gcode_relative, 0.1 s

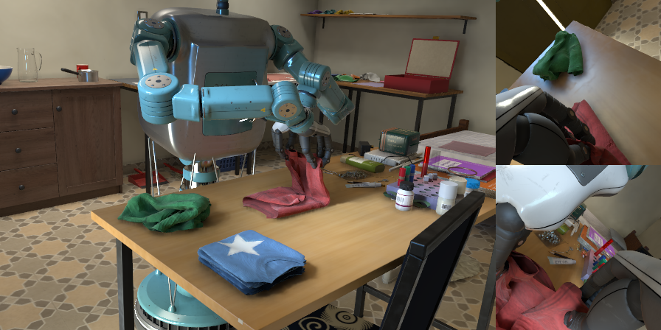R 507 -8 118, 0 19 -98, 3 98 19, 1, tips 15 43 122, 18 59 125, 4 58 124. L 402 -6 118, 0 19 -98, 4 98 19, 0, tips 15 -45 122, 24 -52 125, 3 -54 125. Base. Camera 1250 -905 440, -72 64 -28, 66 75 4

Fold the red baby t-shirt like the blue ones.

T1 G91 G1 X0.5 Y-7.8 Z-3.6 A0.7 B0.1 C0.2 S0.0
T2 G91 G1 X-0.4 Y-8.3 Z-2.7 A0.7 B0.0 C0.5 S0.0
